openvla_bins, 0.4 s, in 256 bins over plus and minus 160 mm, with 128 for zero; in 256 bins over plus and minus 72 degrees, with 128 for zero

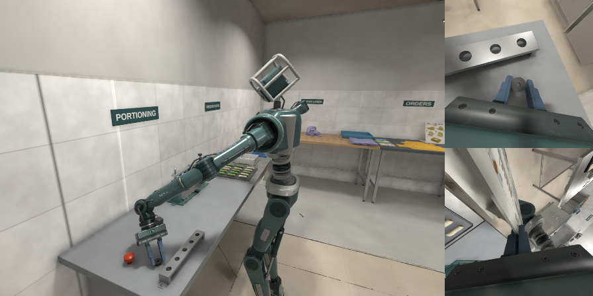R 381 -14 1601, 12 84 -53, 80 -39 -45, 2. L -247 428 804, 34 91 -25, -80 14 -58, 29. Base. Camera 638, 1 -97 -25

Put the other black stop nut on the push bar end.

128 128 128 128 128 128 1 129 104 129 128 123 127 56 128 128 128
